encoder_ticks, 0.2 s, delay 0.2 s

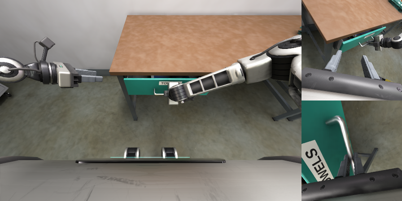R joints 83 27 -127 105 -150 60 20, 465 -113 680, 56 0 -83, -83 0 -56, 12. L joints 72 89 -87 126 -72 27 -19, 410 222 884, 49 -66 -57, -69 -69 20, 53. Torso joints 319. Base. Head 0 58. Camera 108 0 1178, 53 0 -85, 0 -100 0
2993,2350,604,3248,339,2725,2277,12,2869,3056,1058,3484,1233,2354,1827,53,319,0,0,2048,2048,2707

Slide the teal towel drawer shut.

2992,2347,610,3229,333,2718,2275,0,2869,3055,1057,3483,1234,2354,1826,53,319,0,0,2048,2046,2706
